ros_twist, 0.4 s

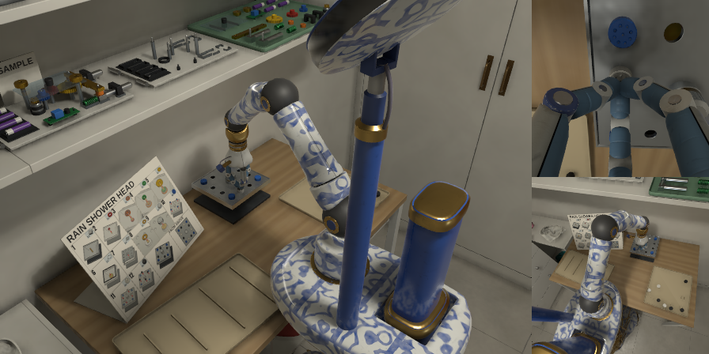R 542 -119 120, 0 0 -100, 89 -46 0, 0, tips 0 -8 147, 7 4 147, -8 4 147. Base. Camera -408 829 1118, 53 -61 -59, -76 -65 -2

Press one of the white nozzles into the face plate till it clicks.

twist: {linear: {x: -0.001, y: 0.004, z: -0.044}, angular: {x: 0.00, y: 0.00, z: 0.00}}
gripper: {position: 0.000}
thumb: {thumb_x: 0.000, thumb_y: 0.005, thumb_z: -0.005}
index: {index_x: -0.010, index_y: -0.007, index_z: -0.007}
middle: {middle_x: 0.010, middle_y: -0.004, middle_z: -0.007}
cmd_vel: {linear: {x: 0.000, y: 0.000}, angular: {z: 0.000}}
